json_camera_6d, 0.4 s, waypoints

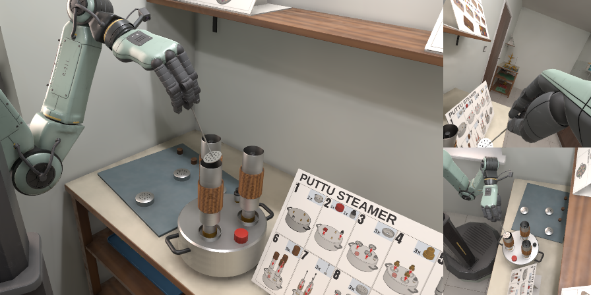R -68 -99 763, 46 80 37, 61 2 -80, 1, tips 20 47 148, 27 67 150, 5 68 150, -16 63 145. Base. Camera 752, 3 -87 -49
{"arm": {"position": [-0.068, -0.099, 0.763], "rotation": [0.647, -0.594, 0.477, 0.606, 0.021, -0.795], "gripper": 0.001, "thumb": [0.020, 0.047, 0.148], "index": [0.027, 0.067, 0.150], "middle": [0.005, 0.068, 0.150], "ring": [-0.016, 0.063, 0.145]}, "base": [0.000, 0.000, 0.000]}

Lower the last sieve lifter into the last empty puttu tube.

{"arm": {"position": [-0.051, -0.030, 0.809], "rotation": [0.681, -0.496, 0.539, 0.662, 0.101, -0.743], "gripper": 0.000, "thumb": [0.021, 0.059, 0.144], "index": [0.027, 0.061, 0.148], "middle": [0.006, 0.063, 0.148], "ring": [-0.016, 0.063, 0.145]}, "base": [0.000, 0.000, 0.000]}
